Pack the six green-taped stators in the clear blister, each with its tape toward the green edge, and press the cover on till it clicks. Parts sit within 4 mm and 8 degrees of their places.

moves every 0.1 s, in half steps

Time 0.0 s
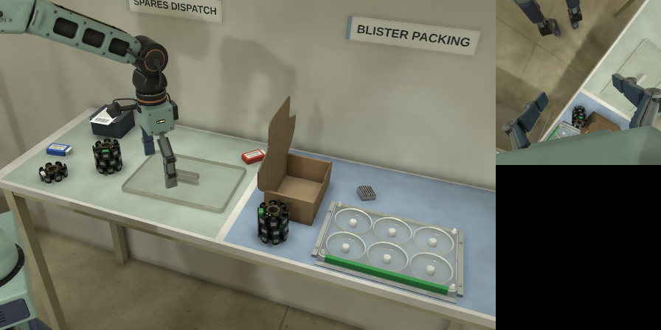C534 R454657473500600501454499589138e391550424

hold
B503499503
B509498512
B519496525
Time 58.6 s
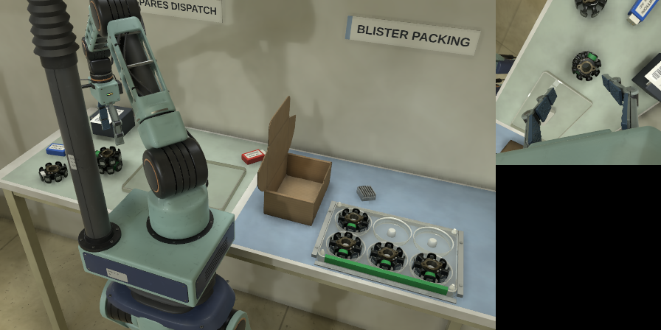C534 R396689567501600499444501583106e434574501

R444536524
R462528516
R480516508
hold
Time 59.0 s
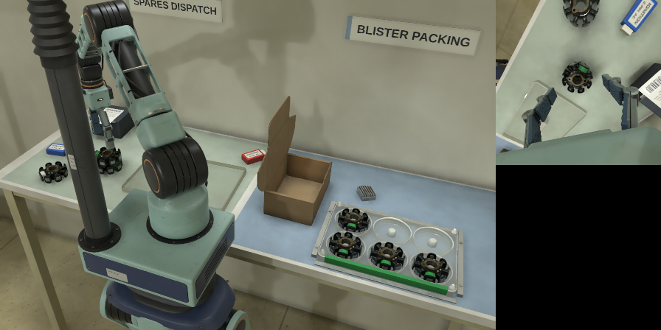C534 R389694570500600499444501583106e428582505

hold
R502518498
R504534496
R504544496
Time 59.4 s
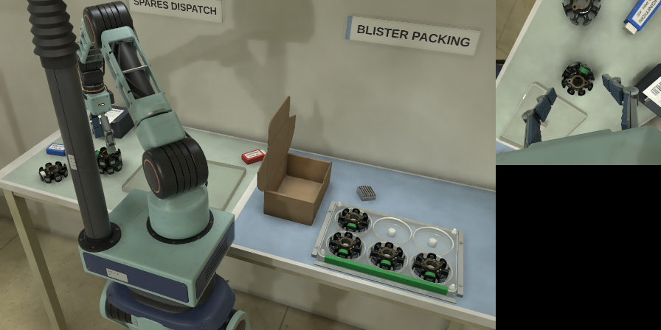C534 R389698570500600500444500583106e428583505

R502542498500498500500
R500538500
R500530500
R500514500
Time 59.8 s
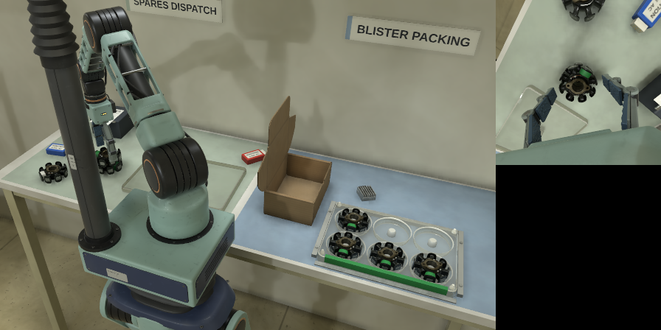C534 R389706569500600500444501583106e426586508

hold
hold
R500500500500500500460
R500500500500500500460
R500500500500500500460
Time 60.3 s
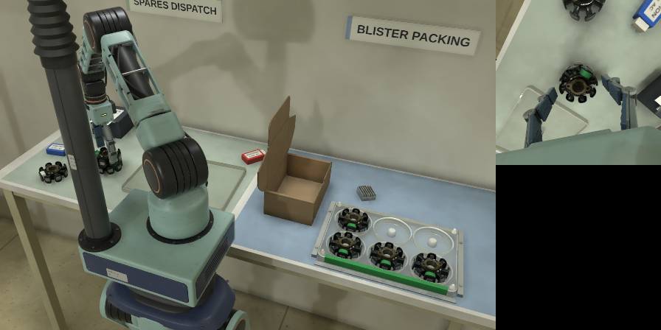C534 R389706569500600500444500583098e426586508

R500500500500500500460
R500500500500500500460
R500500500500500500490
R500494500500500500490
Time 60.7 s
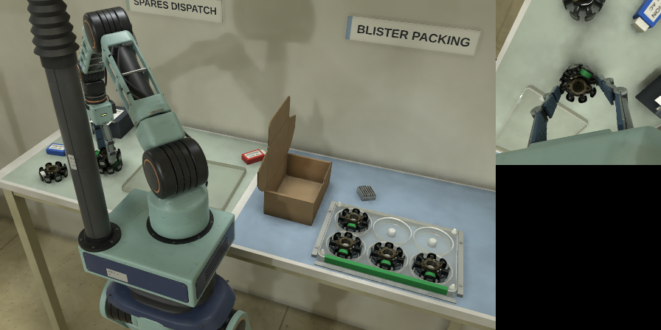C534 R389706569500600500444500583086e426586508

R500482500500500500490
R500466500
R500454500
R500452502
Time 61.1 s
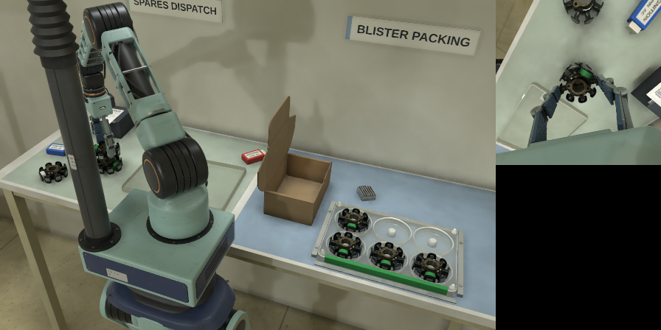C534 R389699569500600500443500583086e427584506

R500462502
R500476500
hold
hold
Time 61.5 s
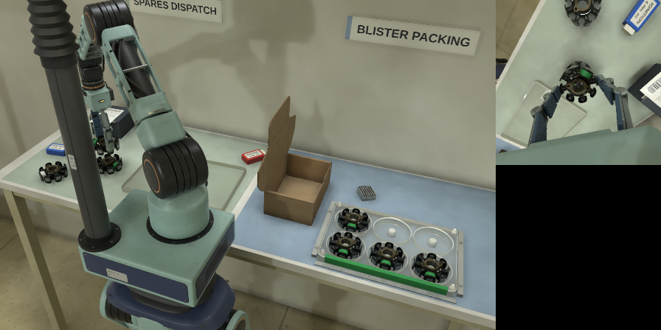C534 R389695569500600500443500582086e428581504

hold
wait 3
R500500500
hold
hold
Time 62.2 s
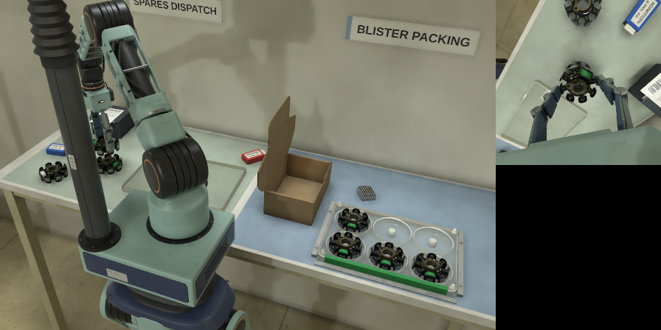C534 R389695569500600500443500582086e428581505

hold
R512486496
R526472490
R544456484
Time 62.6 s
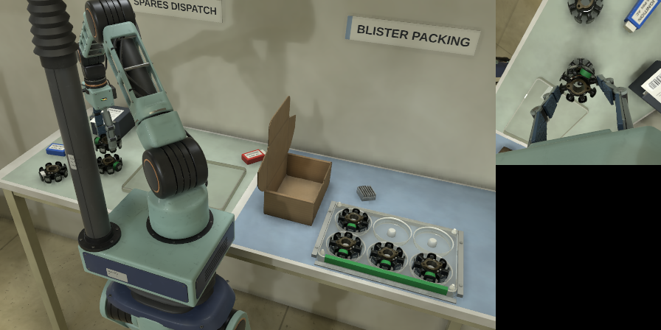C534 R393691568500600500443500582086e430579503

R558448478500498500500
R570438472498496500500
R578432468498494500500
R584428468498490498500
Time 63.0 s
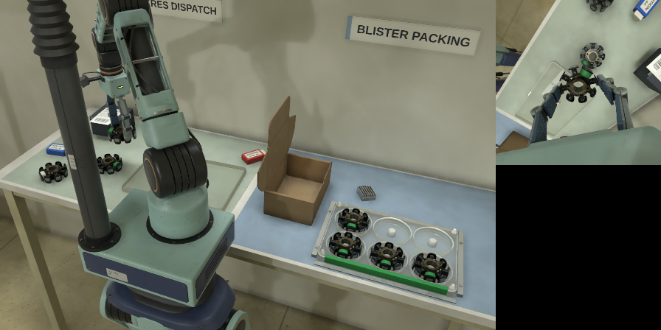C534 R409678562499600500440500580086e440567495

R584432468498488498500
R584434468498486498500
R584436466498484500500
R586438466500484500500
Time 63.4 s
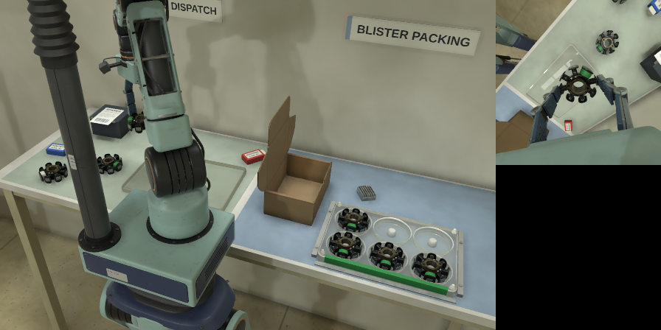C534 R427664555499600500432500573086e452557483

R588440466500482498500
R590440466498482498500
R590444466498482498500
R592446466498480500500
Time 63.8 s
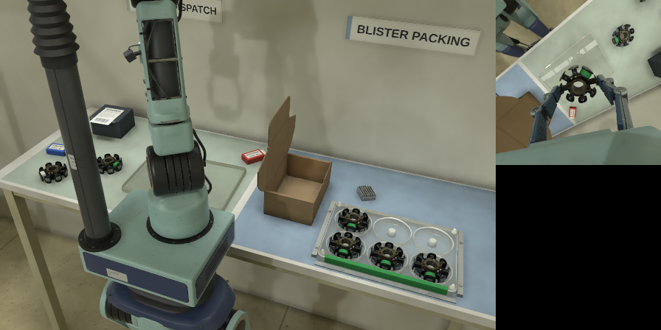C534 R447652548500600500422500563086e461551469

R594448464498480500500
R594452464498482498500
R596454464498482498500
R596458464498482498500
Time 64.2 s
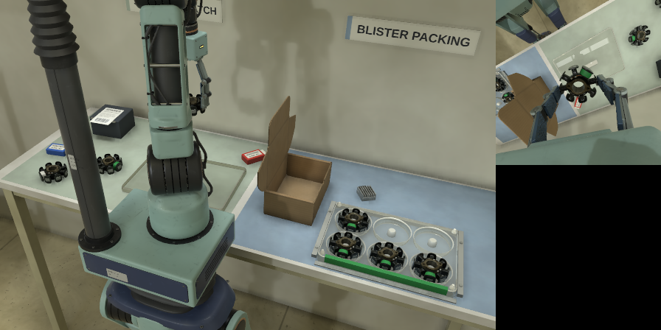C534 R465643541500600500415500552086e467548457

R598460462500482500500
R600464462500482500500
R600468462498480498500
R600472464498480498500
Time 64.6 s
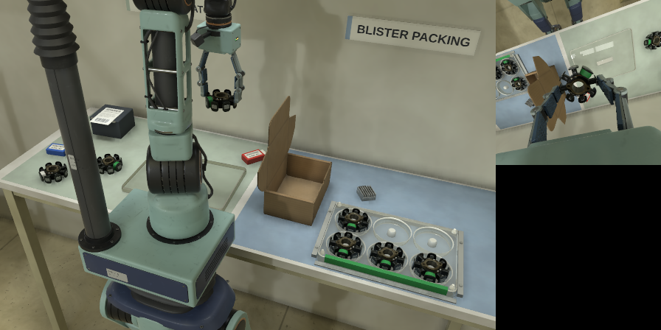C534 R486636533500600500408500539086e470547449

R600476462500482498500
R602478460500482500500
R602484460498482500500
R604490462498480498500
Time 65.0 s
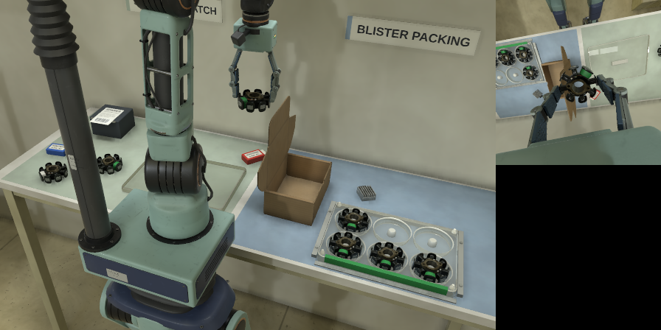C534 R509631524499600500404499526086e471547447

R604494462500480498500
R604496460500482498500
R604500460500482498500
R602508462498480498500
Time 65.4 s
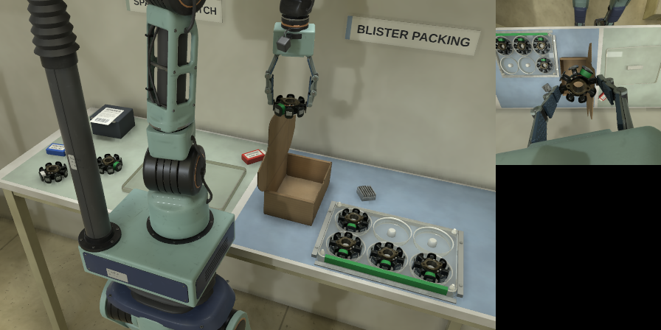C534 R532631516500600500401500512086e473548452

R602512462498480500500
R600516462500482500500
R600520462500482498500
R598526462500480498500e540518560
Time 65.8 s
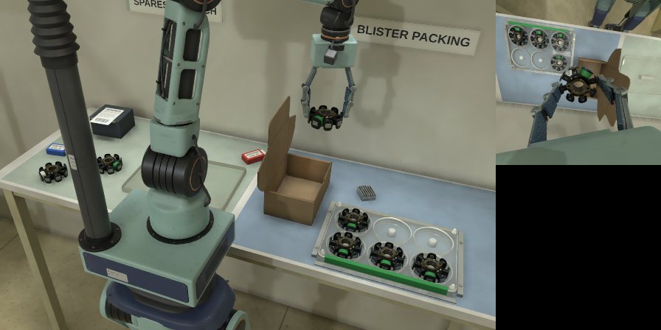C534 R556635507500600500400500496086e480550463

R600532462500480498500
R598536464500482498500
R596538462500482498500
R594542464500480498500
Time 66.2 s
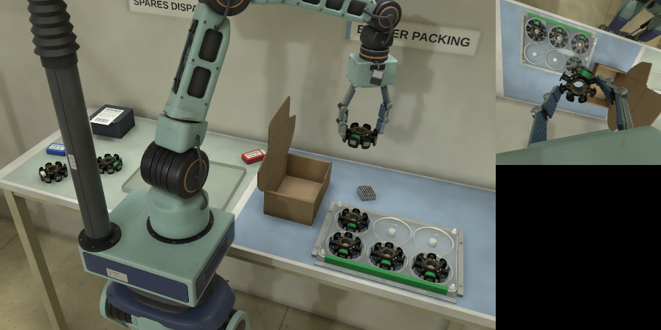C534 R578644499500600500402500482086e493556475

R592548466500480498500
R590552466500482500500
R590556466500484500500
R588560468500486498500
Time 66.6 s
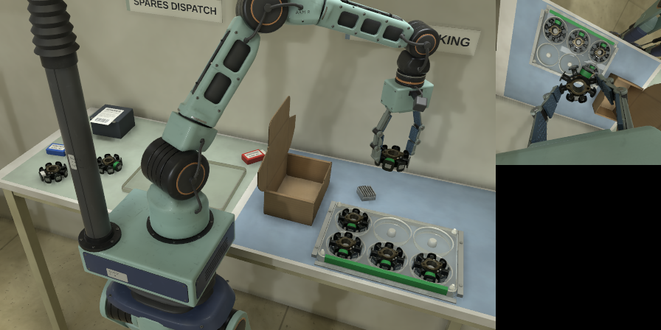C534 R598656491499600499405499469086e511566480

R582560470500486498500
R580564472500488498500e574562502
R580572472500492498500e572566500
R574578476502494498500e568568494
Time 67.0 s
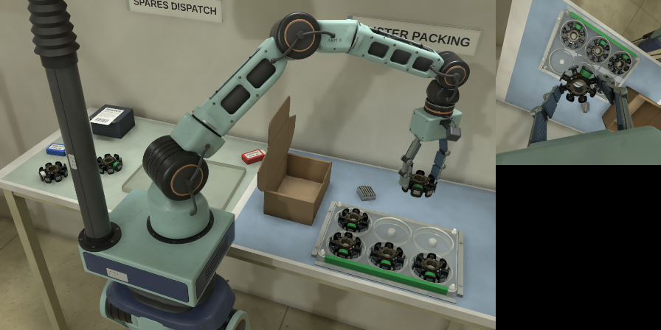C534 R616671485500600499408499461086e528580480

R568580476502496498500
R560586478
R550590484
R536584490
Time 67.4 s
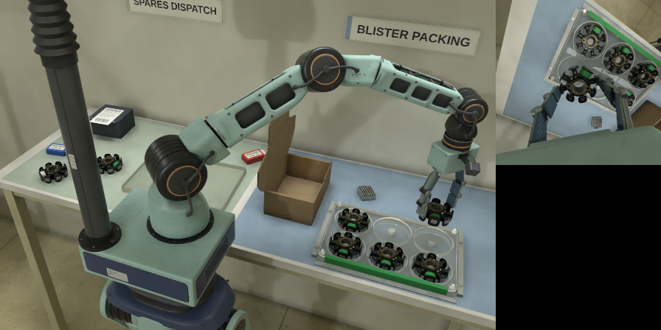C534 R628690480500600500408500460086e542597477

R524576494
R512556498
R504538500
R500518502
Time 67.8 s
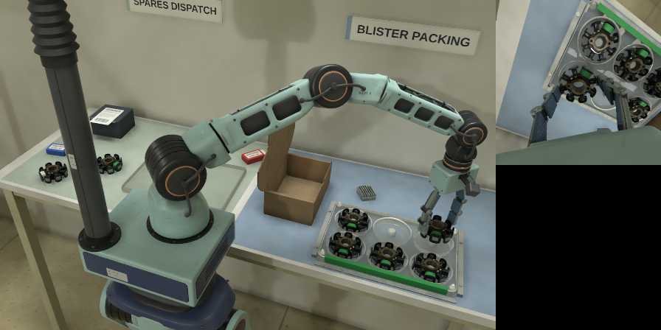C534 R630702480500600500408500460086e547605476

hold
hold
hold
hold
hold
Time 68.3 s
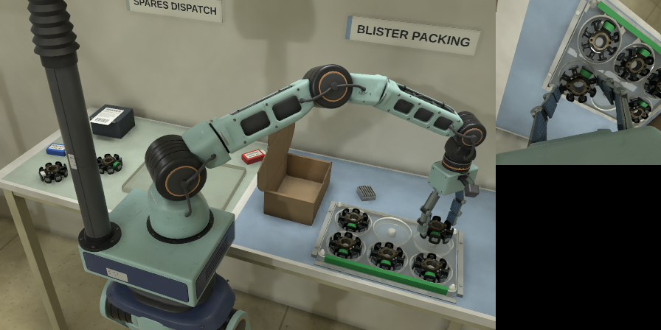C534 R630702480500600500408500460086e547606476

R504508502500498500500
R506520502
R504526502500498500500
R502526500
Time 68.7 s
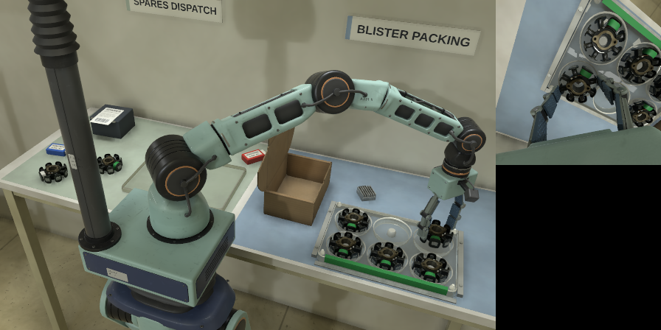C534 R631707480500600500409500459086e548609476

R500524500
R500522500
R500522500
R500518498
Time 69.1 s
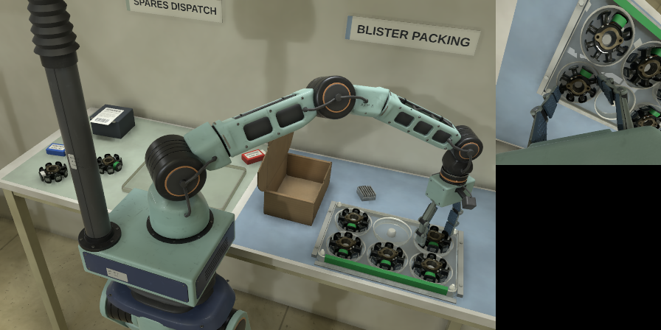C534 R631712480500600500409500459086e549612476

R500508498
R498502500
hold
hold
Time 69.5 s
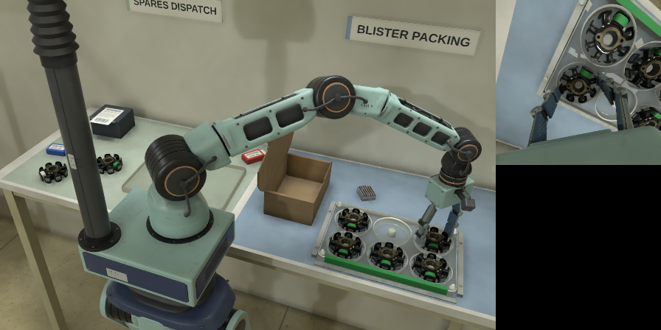C534 R631713480501600500409501459086e549612476

R498502500500498502513
hold
R500502500
hold
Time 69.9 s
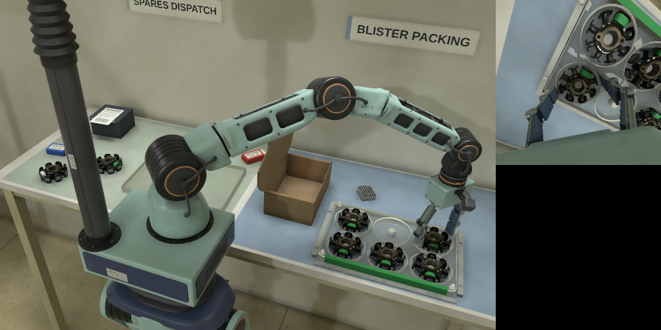C534 R631713480501600500409501458099e549612476

R496492500
R486478502e486478516
R472462508e474454522
R456450512
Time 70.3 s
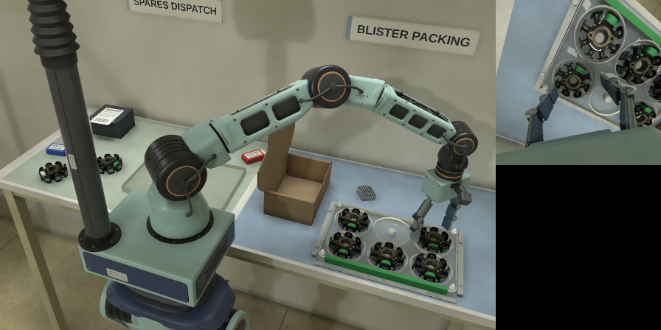C534 R627707481501600500409501458099e546607478

R440440514498500500507
R426434516
R418430520
R416432520500502502500
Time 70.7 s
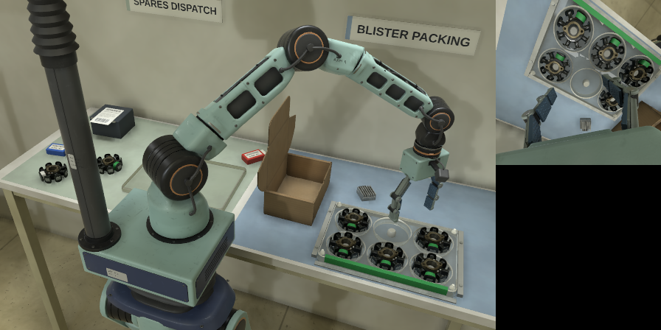C534 R611693485501600500409501459106e533587483

R414434520
R416434520
R414434522
R414436522498502502500e418442496
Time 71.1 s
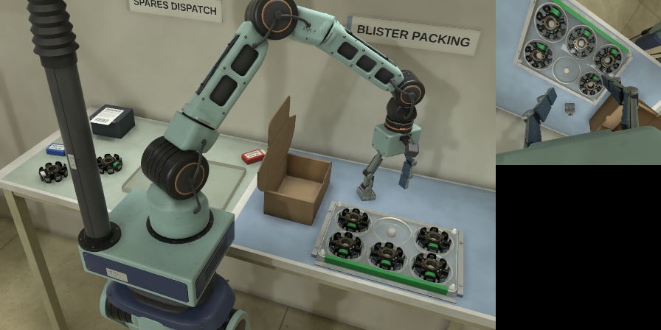C534 R592679489501600500409501460106e516570482

R414438522e416446492
R412438522e418448480
R412438522e420450470
R412440524500502502500
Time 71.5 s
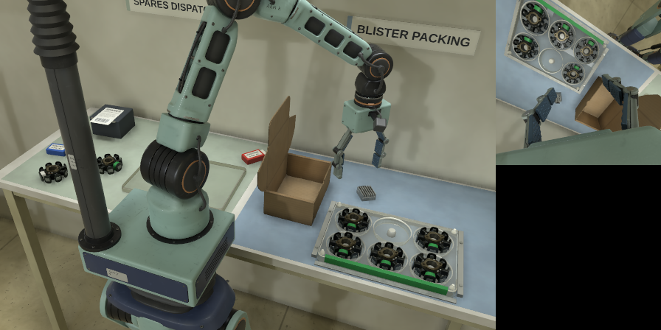C534 R573666494501600500408501460106e498559478

R410440524
R410442524498502502500
R410444526
R410444528
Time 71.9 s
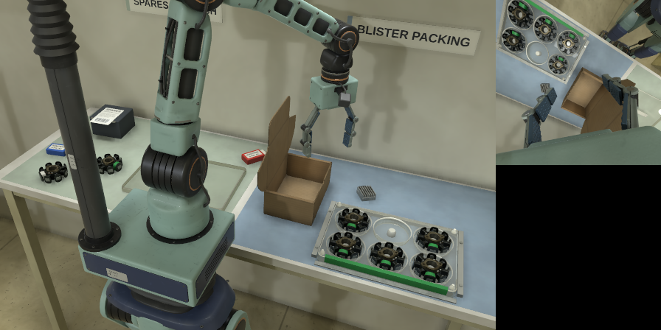C534 R555655498501600500408501461106e482550464

R410446528500502502500
R406448528
R404452530500502502500
R406458532
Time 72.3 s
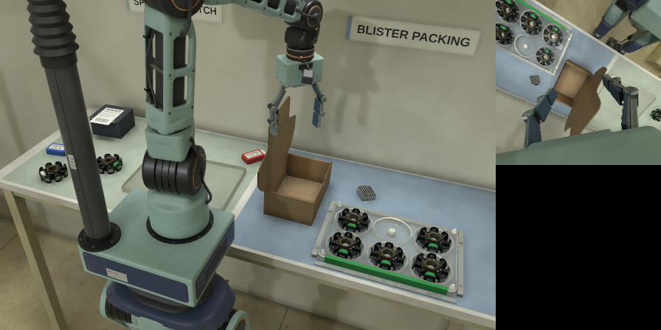C534 R535644504501600500407501462106e473547447

R404462534500502502500
R404468536
R404476538
R400484544500502502500
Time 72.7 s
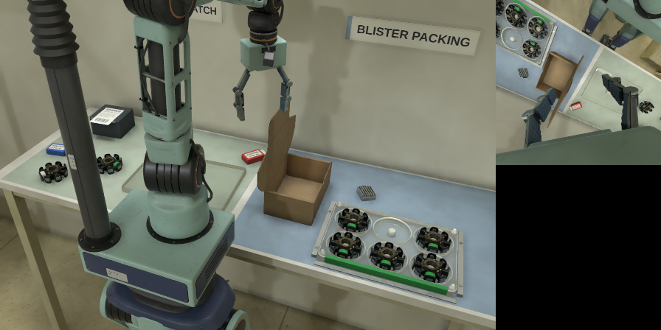C534 R511637512501600500407501463106e470548438

R400496546
R400508548
R404520548500502502500
R408532548
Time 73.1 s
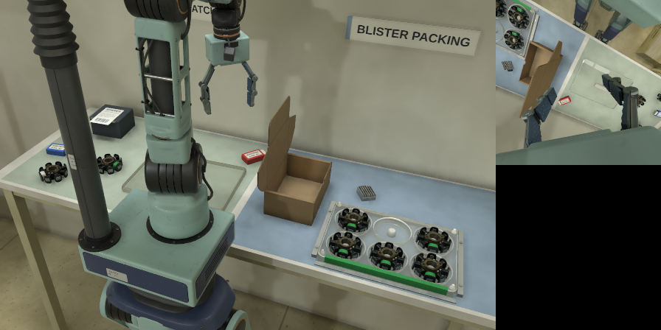C534 R490639522501600500406501465106e469547439

R410542550
R414548548
R416552548502502502500
R418554546
